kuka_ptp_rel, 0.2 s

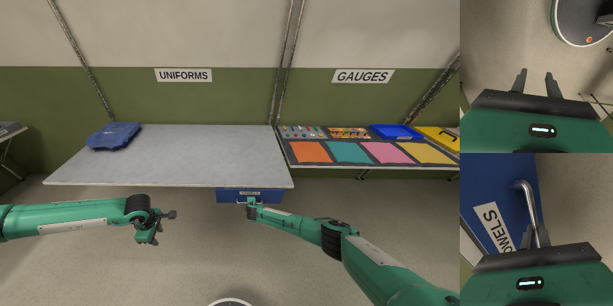R joints 42 17 -87 59 -2 -42 -1, 687 -124 680, 70 -2 -71, -71 0 -70, 12. L joints 72 64 -107 127 -117 70 -23, 393 292 909, -1 0 -100, -100 2 1, 40. Torso joints 761. Base. Head 0 40. Camera 138 2 1562, 77 0 -64, 0 -100 0

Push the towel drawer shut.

R: PTP_REL {A1 0.30, A2 -0.53, A3 0.08, A4 -1.23, A5 0.42, A6 0.70, A7 -0.39}
R: GRIP(0.0)
